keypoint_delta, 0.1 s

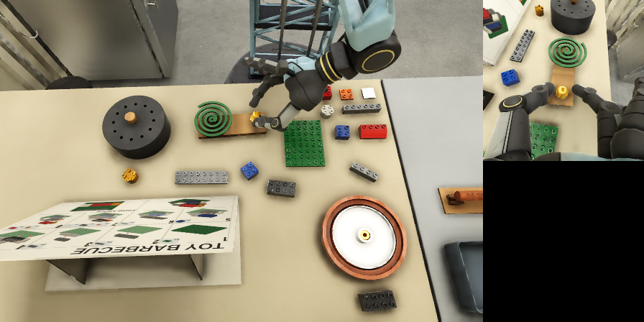R 21 602 385, -73 68 -7, -14 -5 99, 31, tips 0 -28 176, 30 124 157, 0 26 178, -30 125 157. Camera 666, -3 92 39, 100 4 0

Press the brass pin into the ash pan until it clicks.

R500507500500501495499501504t500500500i500500501m500500500r500501500
